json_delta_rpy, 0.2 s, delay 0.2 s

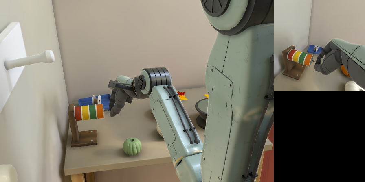R 622 -59 113, 41 28 -87, 85 -46 25, 9, tips 19 36 148, 21 75 150, 8 54 76, -14 52 68. Camera -188 354 613, 76 -48 -44, -55 -83 -5

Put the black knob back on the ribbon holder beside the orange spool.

{"arm": {"position": {"x": 2.3, "y": 3.9, "z": -0.1}, "rotation": {"roll": 0.1, "pitch": 0.1, "yaw": -0.1}, "grip": 0.00}}
